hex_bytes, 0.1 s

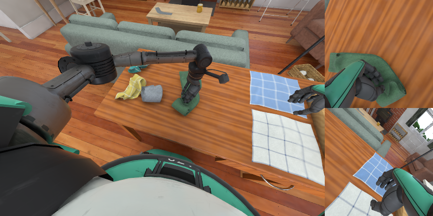R 501 381 202, 0 100 1, 26 -1 97, 40, tips 15 19 124, 21 74 125, 4 74 125, -12 75 121, -28 77 109. L 106 462 286, -45 78 -44, -55 -63 -55, 7, tips 15 -37 123, 21 -59 125, 4 -60 125, -13 -59 121, -29 -62 110. Base. Head 15 55. Camera 1277, -3 88 47, 100 3 0

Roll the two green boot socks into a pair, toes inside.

80080080080080080096B8008008008008008008008008008008008008008008008027E97EE8E37FC804B578008008008057ED7FF8017F48028037F07FE8087ED7FC800800800800800
